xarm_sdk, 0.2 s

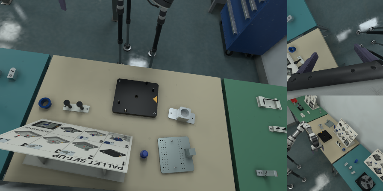R 571 -248 283, 1 -17 -99, -100 9 -3, 110. Base. Camera 1173 140 777, -43 2 -90, -20 97 11
arm.set_servo_cartesian([570.7, -247.8, 282.5, -178.3, -9.7, -95.3])
arm.set_gripper_position(850)
base.move(0.0, 0.0, 0.0)

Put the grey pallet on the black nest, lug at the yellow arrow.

arm.set_servo_cartesian([577.1, -234.9, 281.5, -178.3, -10.7, -91.8])
